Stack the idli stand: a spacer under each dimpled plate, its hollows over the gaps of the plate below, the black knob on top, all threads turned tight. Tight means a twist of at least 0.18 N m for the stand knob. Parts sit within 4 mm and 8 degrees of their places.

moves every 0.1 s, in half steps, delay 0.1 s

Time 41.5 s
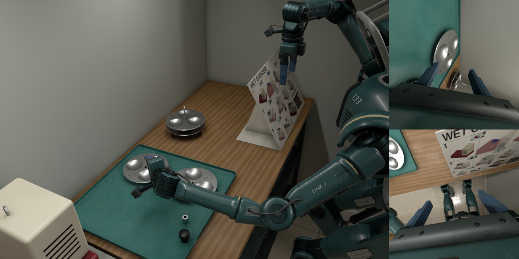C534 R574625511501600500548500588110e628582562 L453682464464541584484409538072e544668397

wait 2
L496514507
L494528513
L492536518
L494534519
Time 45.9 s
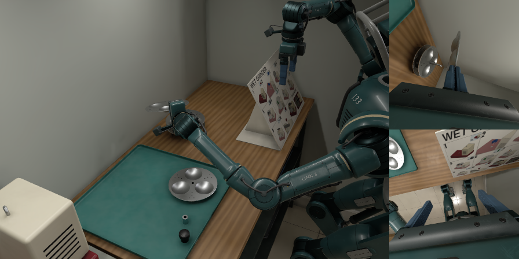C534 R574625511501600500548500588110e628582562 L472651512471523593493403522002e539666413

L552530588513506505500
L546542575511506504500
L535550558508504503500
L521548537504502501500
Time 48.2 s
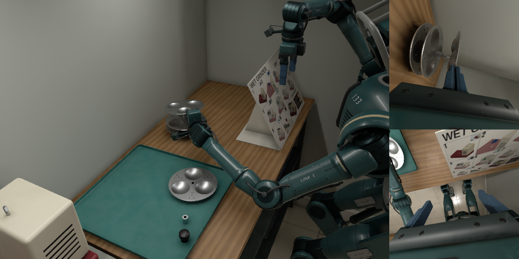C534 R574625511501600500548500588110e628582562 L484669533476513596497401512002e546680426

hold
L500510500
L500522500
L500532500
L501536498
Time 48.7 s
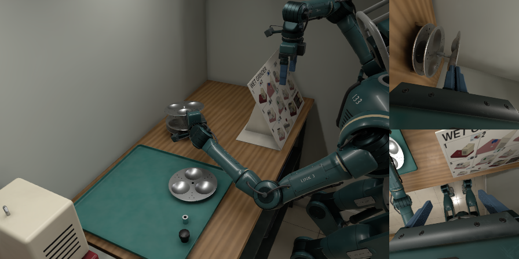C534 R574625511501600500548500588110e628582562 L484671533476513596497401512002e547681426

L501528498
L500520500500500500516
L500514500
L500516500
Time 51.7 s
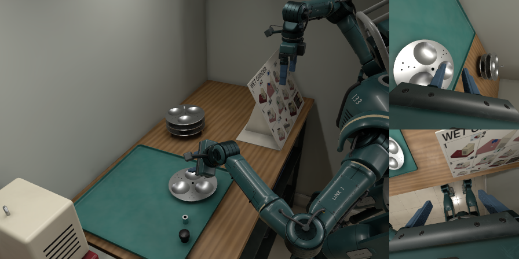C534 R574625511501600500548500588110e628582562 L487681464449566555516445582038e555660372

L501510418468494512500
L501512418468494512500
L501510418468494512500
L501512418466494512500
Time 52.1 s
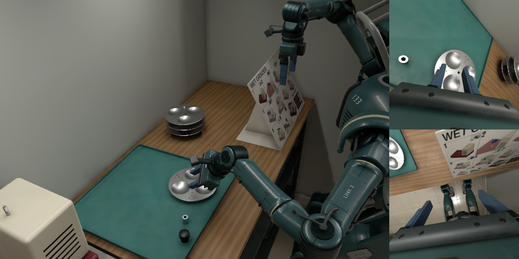C534 R574625511501600500548500588110e628582562 L487683445440572535516467593038e560652363

L499514417468494512500
L499520423471494511500
L502522433473494510500
L500522456483496507500
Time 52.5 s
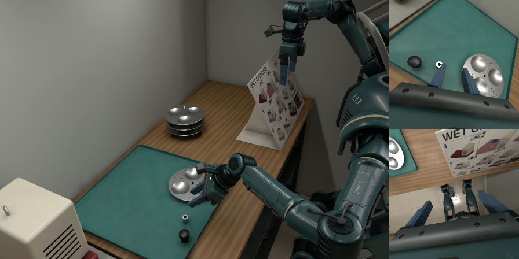C534 R574625511501600500548500588110e628582562 L487687426431572513513495599038e567641356

L500520481492498504500
hold
L500504500
hold
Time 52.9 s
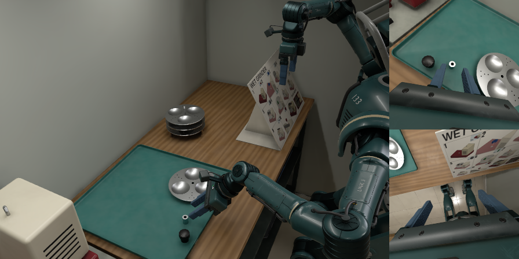C534 R574625511501600500548500588110e628582562 L487690421429570507511501599038e568641356

hold
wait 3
L492510499
L482524498
L475532498
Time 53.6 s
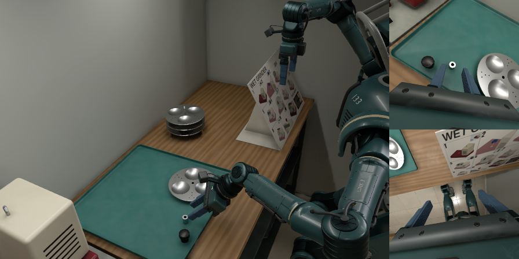C534 R574625511501600500548500588110e628582562 L486691421429570508511501599038e568641356

L475534498
L481528500
L487518500
L494508500
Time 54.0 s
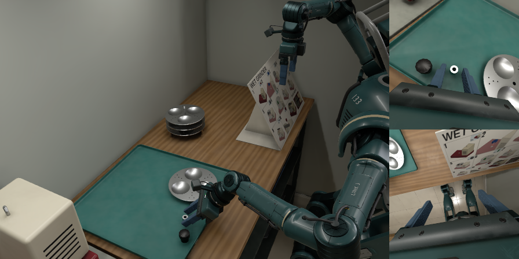C534 R574625511501600500548500588110e628582562 L481698421429570508511501599038e565647358

hold
hold
L500500500501500498462
hold
hold
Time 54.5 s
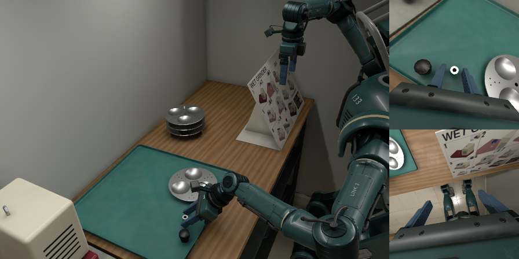C534 R574625511501600500548500588110e628582562 L481699421430571508511500599036e565648359

hold
hold
hold
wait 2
L500486500
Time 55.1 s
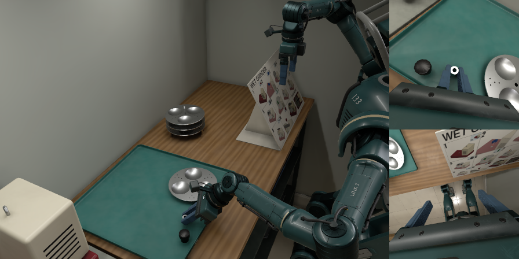C534 R574625511501600500548500588110e628582562 L481698421430571508511500599017e565648359

L500468500
L500444500
L500426500
L500424500
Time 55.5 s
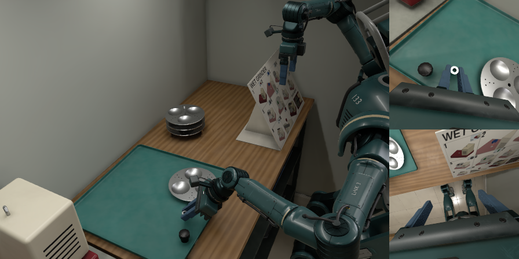C534 R574625511501600500548500588110e628582562 L481692421430571508511500599017e565646358

L498434499
L500454500
L500474500
L500490500
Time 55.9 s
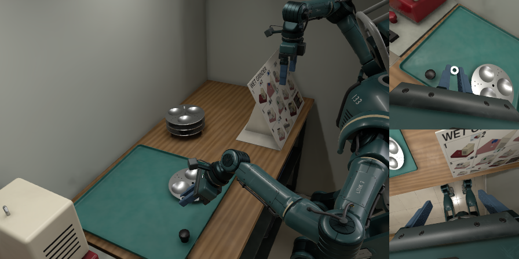C534 R574625511501600500548500588110e628582562 L481678421430571508511500599017e565643358

hold
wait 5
L498500499
hold
hold
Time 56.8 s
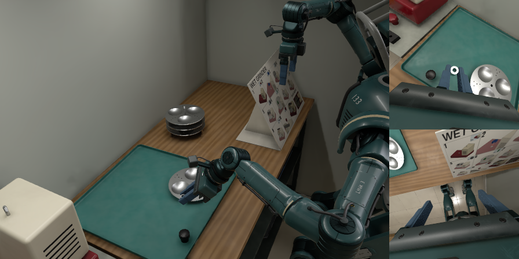C534 R574625511501600500548500588110e628582562 L481676421430571508511500599017e565643358

hold
B499500496
B500500485
B501500470
B501500455
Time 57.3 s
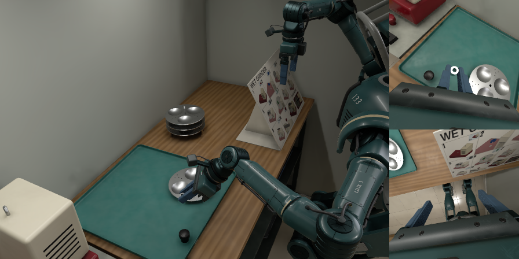C534 R575625512501600500550500587110e630582562 L480676424430571509513500599017e563643359

B501500443
B501500435
B501500432
B501500433
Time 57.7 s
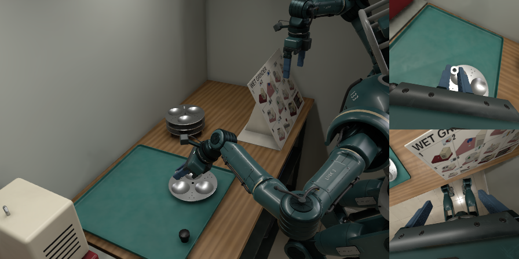C534 R585625526500600500565500576110e651582564 L475676457433571522532500595017e542643381

B502500438
B501500446
B501500458
B501501472
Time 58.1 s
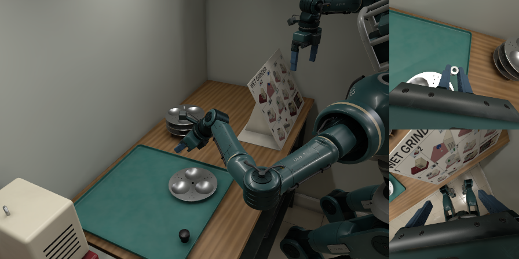C534 R596625536500600499577500564110e664582563 L475676487438571533547500588017e531643397

L500500500 B500501488
L500502500
hold
hold
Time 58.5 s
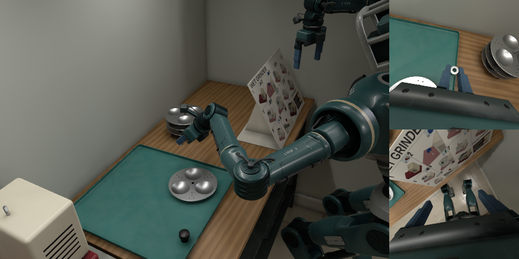C534 R599625538500600500580500560110e669582562 L477676495440571536551500586017e527643403

hold
L502492513500502500500
L502482532500506500500
L502470556500510500500
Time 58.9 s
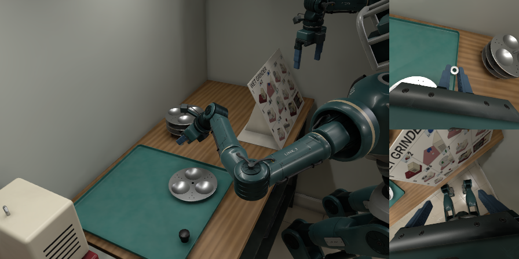C534 R599625538500600500580500560110e669582562 L477676496440571537552500585017e527644403

L506460576500514500500
L507458591500516500500
L507460597499518502500
L508464600499518502500
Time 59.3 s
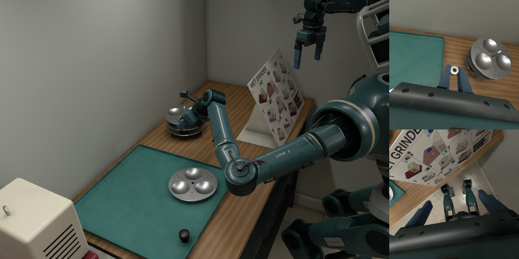C534 R599625538500600500580500560110e669582562 L478668512444571542560500580017e522654419

L508470600502518501500
L507478602502520501500
L506486599500520500500
L508500589500516500500
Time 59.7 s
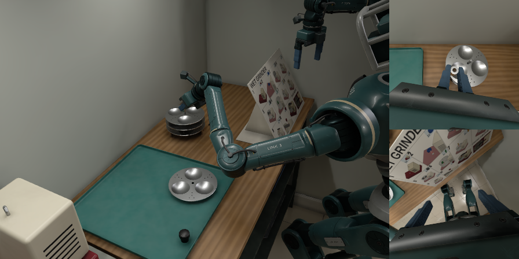C534 R599625538500600500580500560110e669582562 L480661537452571551573500569017e520657447

L507512572502512501500
L502520543502508501500
L501520515
L499512502
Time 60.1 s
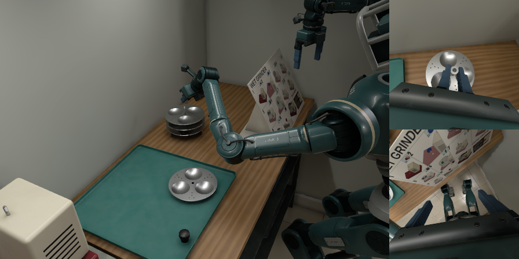C534 R599625538500600500580500560110e669582562 L481663550456571554578500563017e521657454

hold
hold
hold
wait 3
L496506507
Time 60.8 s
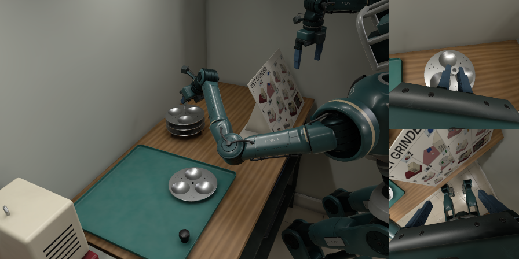C534 R599625538500600500580500560110e669582562 L481665550456571555578500563017e521658454

L489510513500502500500
L491514514
L494516506
L497520503
